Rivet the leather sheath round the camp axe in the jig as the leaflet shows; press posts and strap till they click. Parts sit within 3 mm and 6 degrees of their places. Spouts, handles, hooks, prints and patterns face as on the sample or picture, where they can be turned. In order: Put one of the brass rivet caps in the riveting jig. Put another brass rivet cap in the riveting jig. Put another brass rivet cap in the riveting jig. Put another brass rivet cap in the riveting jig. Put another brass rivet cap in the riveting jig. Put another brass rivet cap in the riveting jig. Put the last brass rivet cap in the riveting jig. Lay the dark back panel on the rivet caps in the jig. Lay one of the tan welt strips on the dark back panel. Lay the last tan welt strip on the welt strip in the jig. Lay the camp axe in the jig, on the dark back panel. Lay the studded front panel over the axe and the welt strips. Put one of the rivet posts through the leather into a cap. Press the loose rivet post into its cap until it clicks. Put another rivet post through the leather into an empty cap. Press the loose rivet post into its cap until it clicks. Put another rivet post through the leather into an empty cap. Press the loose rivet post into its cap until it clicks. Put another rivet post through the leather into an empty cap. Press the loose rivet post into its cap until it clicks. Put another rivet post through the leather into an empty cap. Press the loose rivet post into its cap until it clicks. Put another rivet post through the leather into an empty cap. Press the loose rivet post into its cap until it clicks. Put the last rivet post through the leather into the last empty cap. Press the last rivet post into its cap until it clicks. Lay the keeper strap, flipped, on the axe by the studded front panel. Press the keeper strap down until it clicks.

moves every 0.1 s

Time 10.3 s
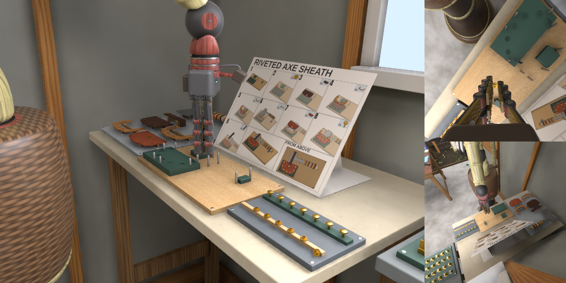C518 R497572460501600499522501598010e439417445

R478498535501482501500
R478498535501482500500
R477499535501481500500
R477499535501481501500
R478498535501482501500
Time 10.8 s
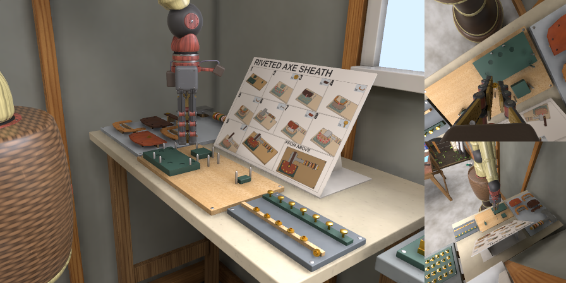C518 R485572480500600499487501599010e433416454

R479499534501482500500
R479501534501482500500
R480504532501484501500
R482508528501487501500
R488511518501492500500
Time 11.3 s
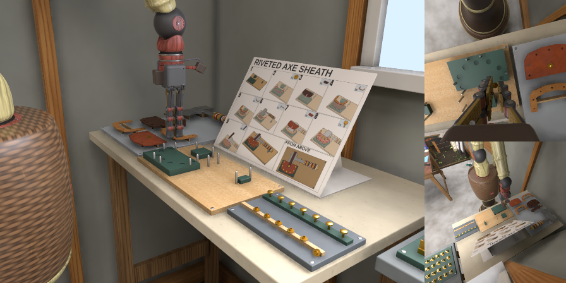C518 R474574498500600499458501591010e429417464

R494511508
R498506502
R500500499
hold
hold
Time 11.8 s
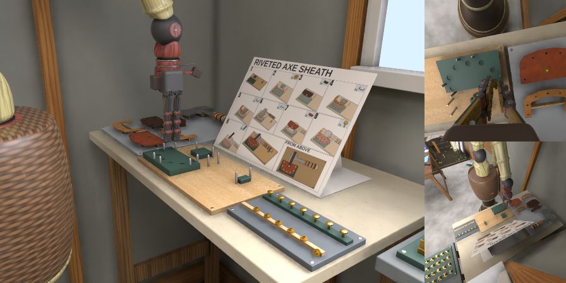C518 R473577500500600500456500590010e430419466

hold
R500499499
R501499498
R501499498
hold
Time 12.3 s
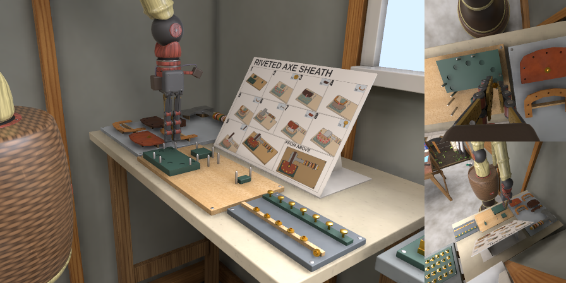C518 R473577500500600500456500590010e430419466

hold
R499502500
R499506500
R499510500
R500512500
R500510499
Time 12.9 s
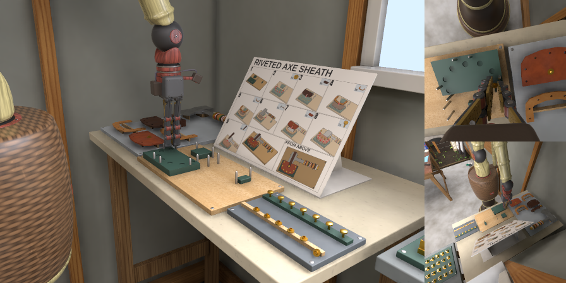C518 R473581500500600500456500590010e432422468

R500506498501500500510
hold
hold
hold
hold
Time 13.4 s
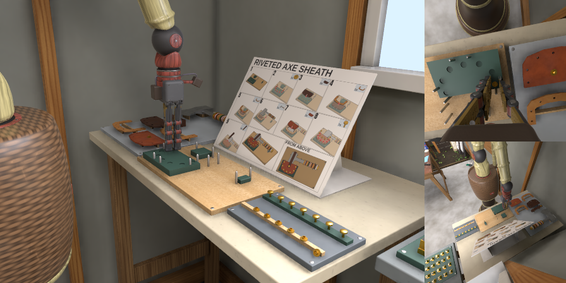C518 R473584500500600501456500590021e433423469

hold
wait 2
R500493499
R500485498
R503477494500501500500
R507474487500503500500
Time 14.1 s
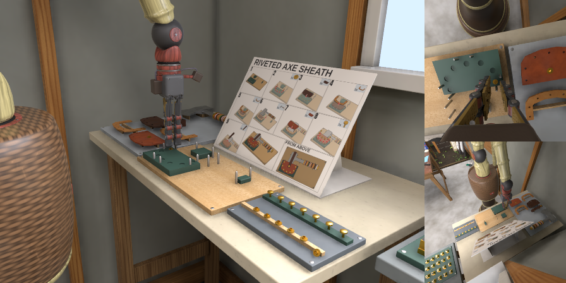C518 R474579500500600500456500590020e431420466

R514478476500509500500
R520485466500515500500
R524493461500518500500
R524497460499520500500
R524499460499520500500
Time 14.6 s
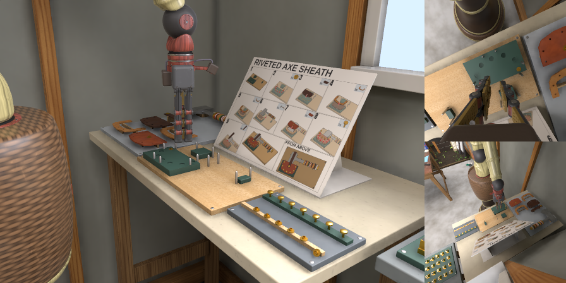C518 R484572483500600501481499598020e433416455

R524498460499520500500
R524498460499520500500
R523499460499520500500
R523500460499519500500
R524499460499519499500
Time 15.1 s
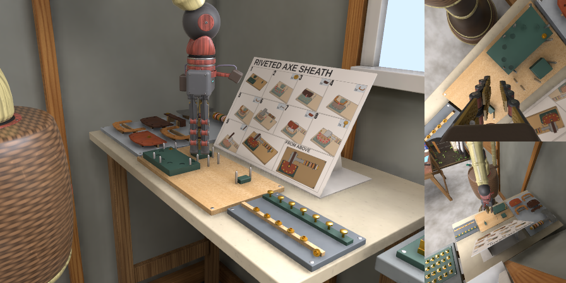C518 R497572461499600501517499598020e439417445

R524498460499520499500
R524499460499520499500
R524499460499520500500
R523499461499520500500
R523499461499519500500
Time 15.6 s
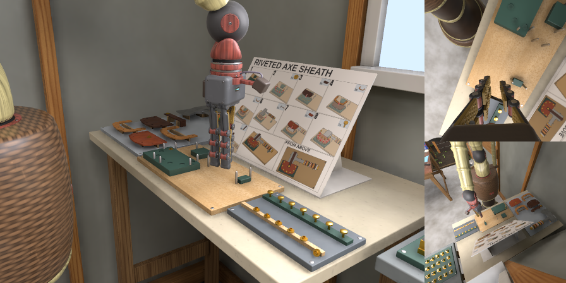C518 R510572440499600501552500586020e446420434

R523499461499519499500
R523501461499520499500
R522504463499519499500
R519512467499517500500
R515519474499514500500
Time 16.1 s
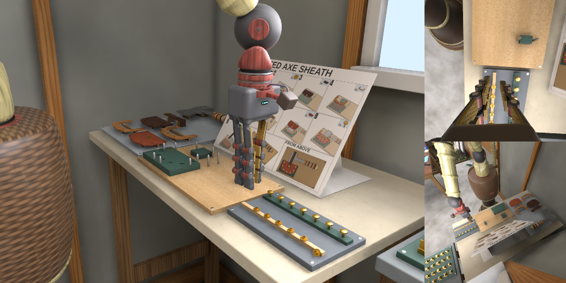C518 R521574421500600501576500565020e454426424

R509520485499508499500
R503515494499503499500
R498507499
hold
hold
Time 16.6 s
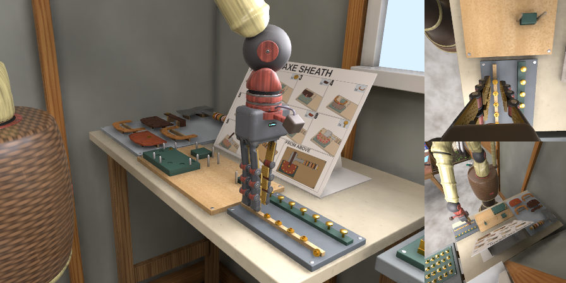C518 R525582415499600500582500557020e459432421

hold
hold
hold
R499498501
R498497502
hold
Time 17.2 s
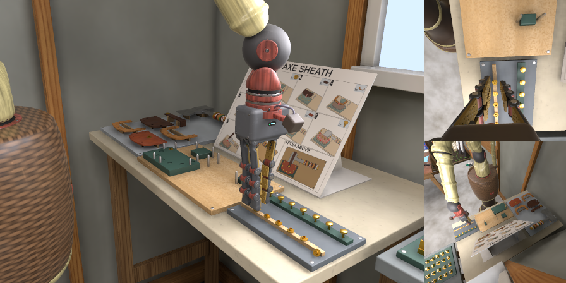C518 R525582416500600500582500557020e459432422

R498498500
hold
hold
R498503500
R498507500500500499500
R498508500
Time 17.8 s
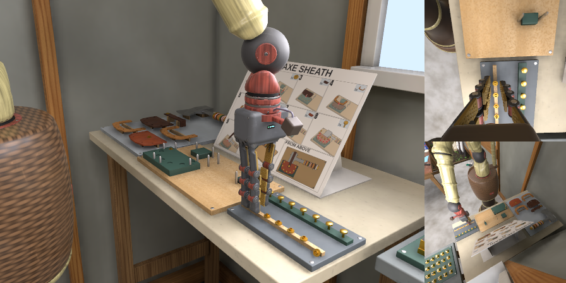C518 R524584415500600500582500557020e460433421

R499506500500500499487
R499503500
hold
R499499500
hold
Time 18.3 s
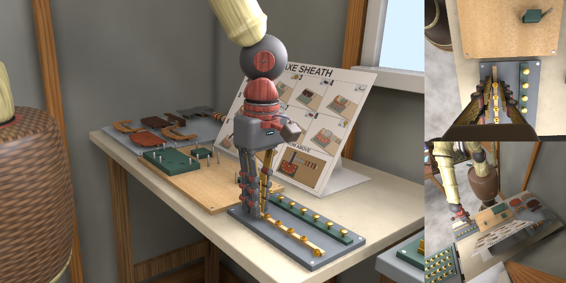C518 R525586415501600500582499557013e461434421

hold
hold
hold
hold
R498491501500501500500
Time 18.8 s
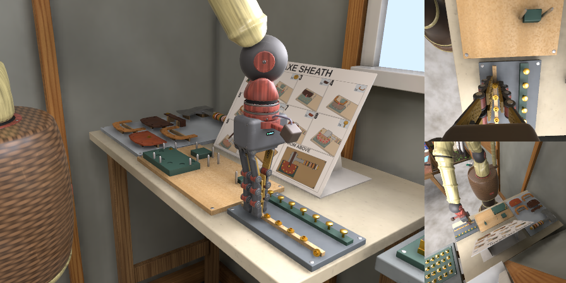C518 R525586415501600500582499557010e461434421

R498483502500502500500
R496475506500507500500
R492471511500513500500
R487474518500517500500
R485480524500519500500
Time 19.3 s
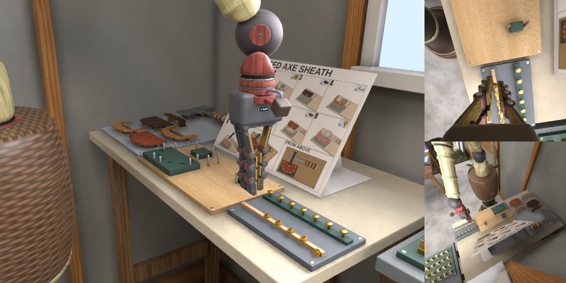C518 R522575420501600500591499542010e454426424

R483488528500520501500
R483493529501520501500
R482497529501520500500
R481498529500519500500
R481497529500519500500
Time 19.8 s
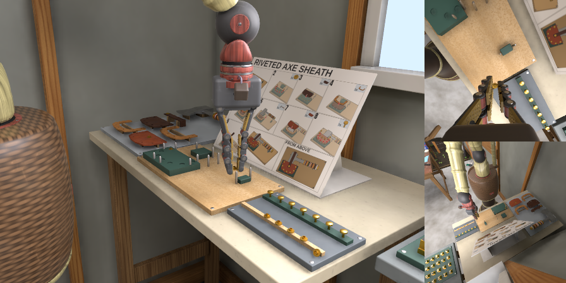C518 R513572436501600500600499506010e447421432

R481498529501520500500
R482498529501520500500
R482499529501520501500
R482498530500520501500
R481498530500520500500
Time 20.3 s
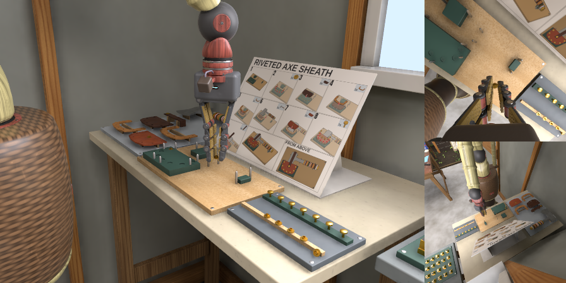C518 R504572451500600499595500469010e443419440

R481498530501519500500
R481499529501519500500
R482500529501520500500
R482501529500520500500
R482504528500519501500
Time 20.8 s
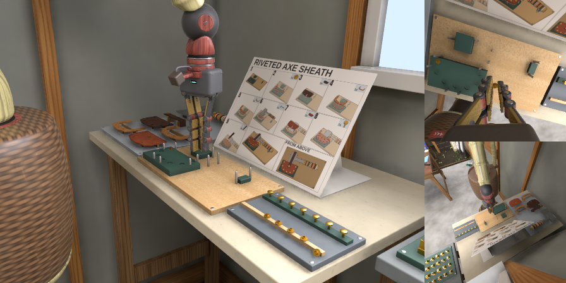C518 R495572468501600499578499437010e438418448

R483507526501517501500
R488510518501511500500
R493510509
R497506503501501500500
hold
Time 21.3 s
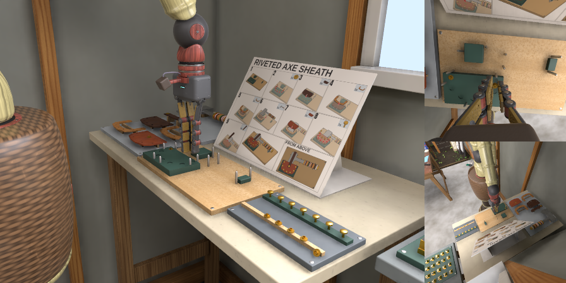C518 R490577476500600500566500425010e438420454

hold
R499499499
hold
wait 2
R500499499
hold
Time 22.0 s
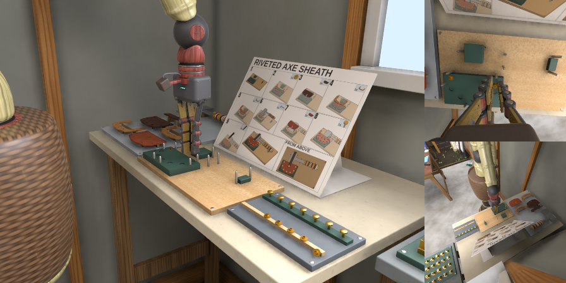C518 R490578476500600500566500425010e439420454

hold
R499498499
hold
R499500499
R498503498
R498507498
R499510498499500500500
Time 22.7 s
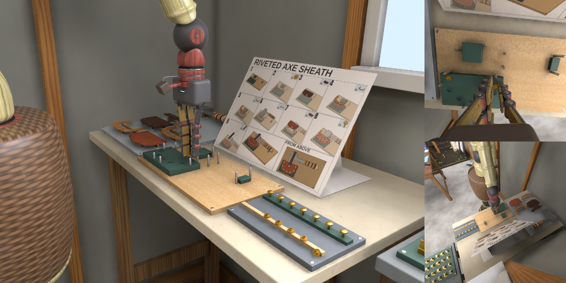C518 R489580476500600500566500425010e440421454

R499511499
R500508500
R500504500501500500510
R499500499
hold
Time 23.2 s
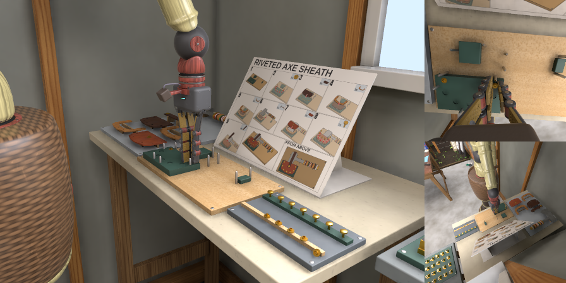C518 R490584476500600500566500425011e442424455

hold
hold
hold
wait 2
R500493500
R500486499
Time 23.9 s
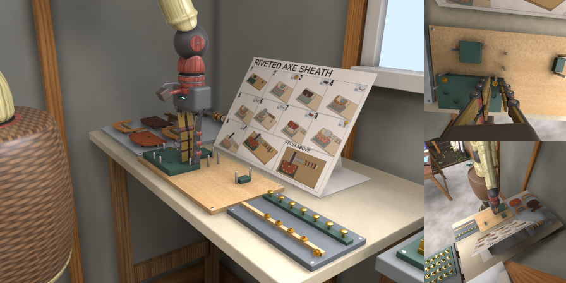C518 R489583476500600500566500425020e442423455

R502478495500502500500
R504474490500505500500
R509478483500510500500
R512486477499515500500
R515492475499518500500
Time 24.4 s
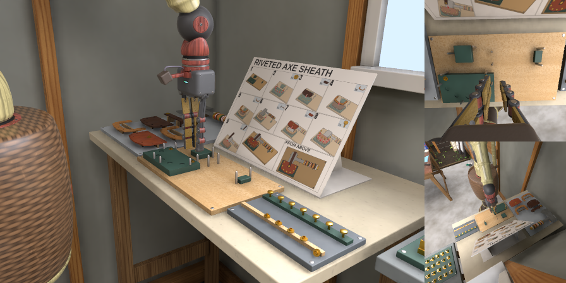C518 R493573469500600500555500417020e438418449

R516496474500519500500
R515498474500519500500
R514498474500518500500
R514498474499518499500
R514498474499519499500
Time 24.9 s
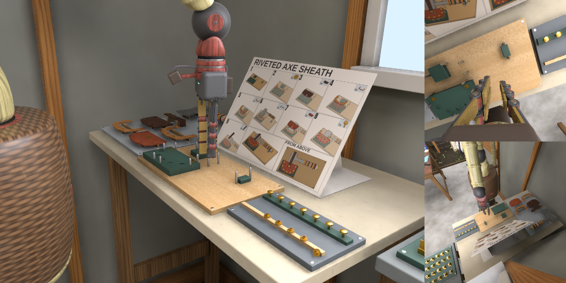C518 R501572457499600500527501404020e441418442

R514498475499519500500
R514499475500519500500
R514499474500518499500
R514498474499518499500
R514498475499519500500
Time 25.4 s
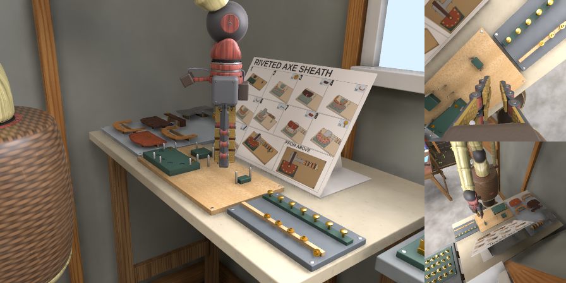C518 R510572441500600500489500401020e446420435

R513499475499519500500
R514498475500518499500
R514498475500518499500
R514498474499519500500
R513499474499519500500
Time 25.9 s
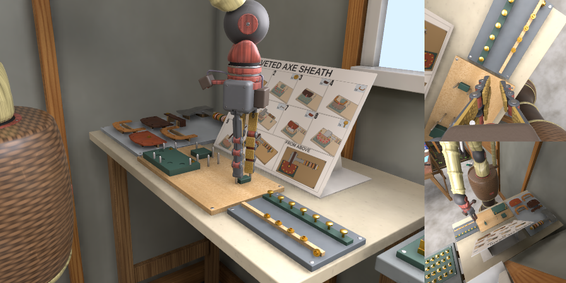C518 R518572427500600500455500411020e450423428

R514499475500518499500
R514500475500518499500
R513503475499519500500
R512507476499519500500
R512512479499517499500
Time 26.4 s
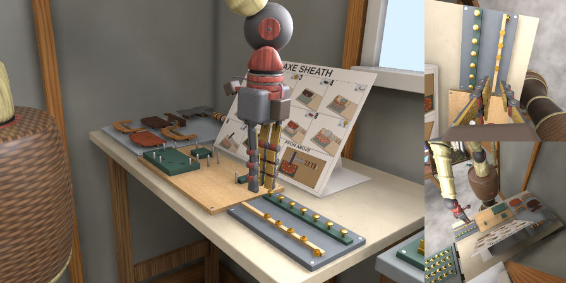C518 R526574414499600500427500432020e456428421

R510516483500515499500
R505517489500510500500
R501513495
R498506500
R498501501499500499500
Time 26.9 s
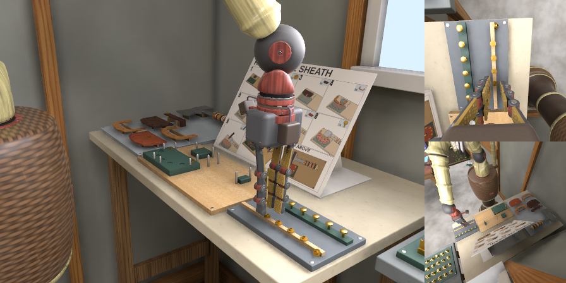C518 R529582409499600500418500443020e461434418

hold
hold
R499498500
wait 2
R498497501
hold
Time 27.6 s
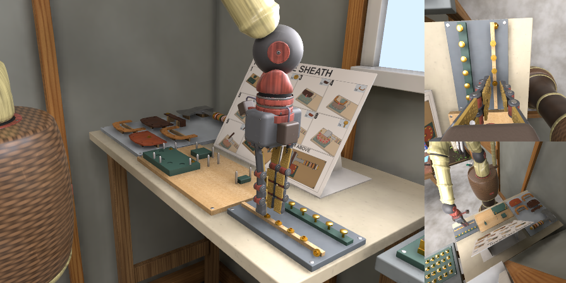C518 R529582409500600500418500443020e461434418

hold
hold
R498503500
R498507501501500500500
R498508501
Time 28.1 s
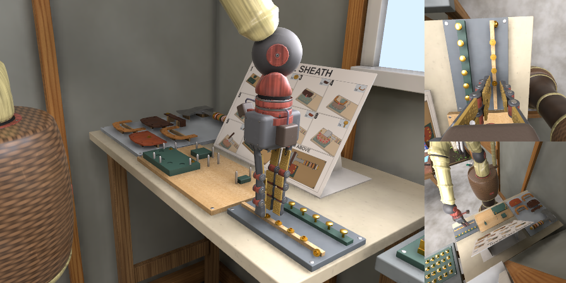C518 R528584409500600500418500443020e461435418

R499505500500500500487
R499502500
R499500501
hold
hold
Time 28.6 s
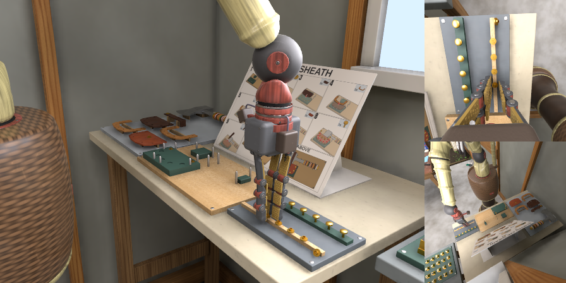C518 R529586409499600500418500443012e462436418

hold
hold
hold
R498492500
R497484501500499499500
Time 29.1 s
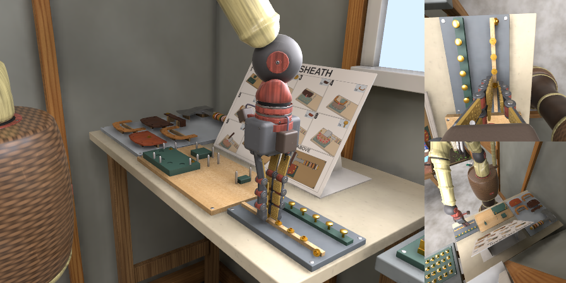C518 R529586409499600500418500443010e462436418

R494474506500494499500
R489469513500489500500
R483472522500485501500
R478480529500482501500
R475489533500481501500
